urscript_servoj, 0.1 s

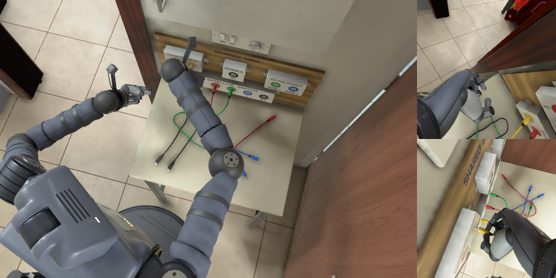R joints 78 -7 -81 60 54 -85 154, 633 133 190, 29 58 -76, 23 -81 -53, 0, tips 18 37 105, 19 58 108, 6 44 63, -10 43 56, -22 42 51. L joints 10 39 -22 118 21 -75 147, 541 239 107, 67 -56 -48, -13 -73 67, 11, tips 17 -29 107, 17 -65 108, 7 -43 74, -10 -40 66, -21 -39 59. Torso joints 701. Base. Camera 150 -266 1368, 26 17 -95, 54 -84 0
servoj([1.3643, -0.1155, -1.4095, 1.0388, 0.9452, -1.4863, 2.6859]) # right
rq_move(255) # right
set_thumb([0.018, 0.037, 0.105]) # right
set_index([0.019, 0.058, 0.108]) # right
set_middle([0.006, 0.044, 0.063]) # right
set_ring([-0.010, 0.043, 0.056]) # right
set_little([-0.022, 0.042, 0.051]) # right
servoj([0.1669, 0.6872, -0.3838, 2.0554, 0.3636, -1.3043, 2.5708]) # left
rq_move(227) # left
set_thumb([0.017, -0.029, 0.107]) # left
set_index([0.017, -0.065, 0.108]) # left
set_middle([0.007, -0.043, 0.074]) # left
set_ring([-0.010, -0.040, 0.066]) # left
set_little([-0.021, -0.039, 0.059]) # left
set_torso([0.701])
set_base([0.000, 0.000, 0.0000])

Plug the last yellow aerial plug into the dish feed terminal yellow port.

servoj([1.3663, -0.1174, -1.4073, 1.0300, 0.9475, -1.4856, 2.6798]) # right
rq_move(253) # right
set_thumb([0.023, 0.065, 0.083]) # right
set_index([0.026, 0.030, 0.084]) # right
set_middle([0.006, 0.045, 0.063]) # right
servoj([0.1679, 0.6867, -0.3840, 2.0535, 0.3642, -1.3039, 2.5701]) # left
set_thumb([0.018, -0.028, 0.106]) # left
set_middle([0.007, -0.043, 0.075]) # left
set_little([-0.021, -0.040, 0.059]) # left
set_base([0.000, 0.000, 0.0001])
